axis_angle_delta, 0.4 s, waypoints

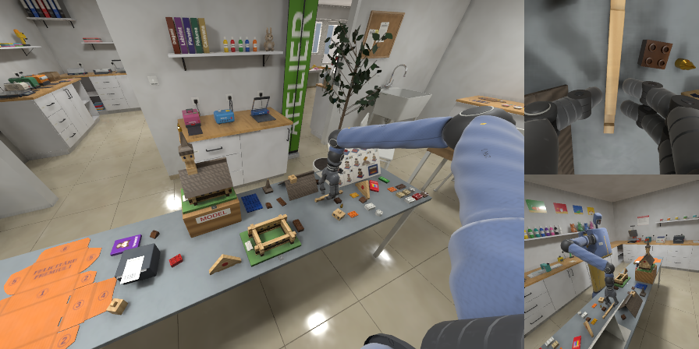R 796 -567 39, -4 0 -100, -98 -17 4, 23, tips 0 -23 177, 15 23 178, -15 23 178. Base. Camera 141 -28 767, 77 -18 -61, -23 -97 0

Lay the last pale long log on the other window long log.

position: 0.0 0.0 -1.3; rotation: 0.16 -0.99 -0.05 0.2; gripper: 0.0; thumb: 0.0 1.0 0.0; index: 0.0 -0.8 0.0; middle: 0.0 -0.8 0.0
base: 0.0 0.0 0.0
